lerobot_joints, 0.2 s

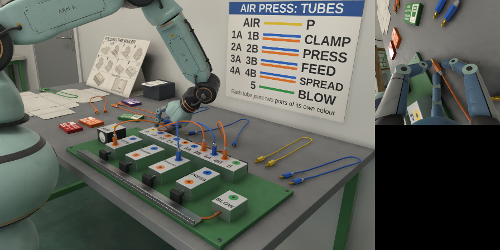R joints 31 58 86 47 68 26, 461 -108 5, 1 73 -68, -1 -68 -73, 24, tips 0 -21 147, 18 8 146, -18 8 146. Torso joints 292. Base. Camera -382 -778 406, 78 52 -34, 55 -83 0
{"j1.pos": 30.5, "j2.pos": 58.3, "j3.pos": 85.8, "j4.pos": 46.8, "j5.pos": 67.9, "j6.pos": 26.5, "grip.pos": 17, "thumb_x.pos": 0.0, "thumb_y.pos": -21.2, "thumb_z.pos": 146.8, "index_x.pos": 18.2, "index_y.pos": 7.8, "index_z.pos": 145.6, "middle_x.pos": -18.0, "middle_y.pos": 7.8, "middle_z.pos": 145.6, "t1.pos": 292.4, "forward.pos": 0.0, "left.pos": 0.0, "turn_left.pos": 0.0}

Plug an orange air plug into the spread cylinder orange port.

{"j1.pos": 30.3, "j2.pos": 58.9, "j3.pos": 85.5, "j4.pos": 47.0, "j5.pos": 67.6, "j6.pos": 26.4, "grip.pos": 20, "thumb_x.pos": 0.0, "thumb_y.pos": -21.3, "thumb_z.pos": 146.8, "index_x.pos": 18.9, "index_y.pos": 12.8, "index_z.pos": 147.2, "middle_x.pos": -19.1, "middle_y.pos": 12.6, "middle_z.pos": 147.4, "t1.pos": 292.1, "forward.pos": -0.1, "left.pos": -0.1, "turn_left.pos": 0.0}
